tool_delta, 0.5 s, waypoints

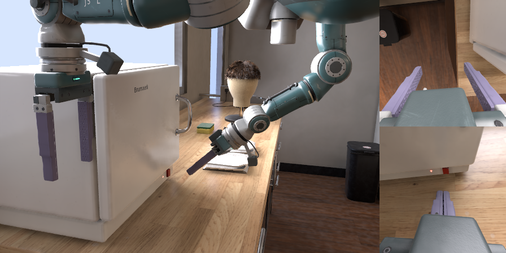R 10 331 924, -72 67 15, 37 19 91, 0. L -181 172 510, 0 100 0, 28 0 96, 80. Camera 384, 0 22 98, 100 -1 0

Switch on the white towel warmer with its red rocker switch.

R498500430500500500550 L500500500500500500500
